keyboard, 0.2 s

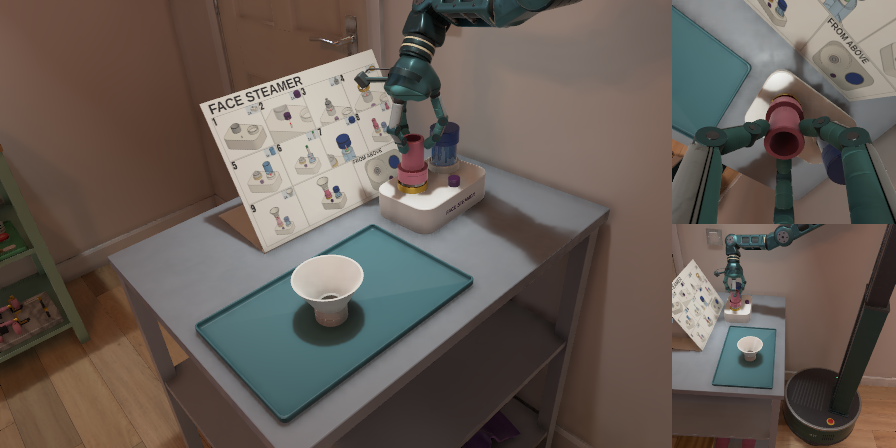R 108 441 936, 0 100 -1, 68 1 74, 38, tips 0 -27 152, 24 14 152, -23 14 152. Base. Camera 601, -5 55 83, 100 9 0

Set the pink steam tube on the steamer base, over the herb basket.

> f4 x15
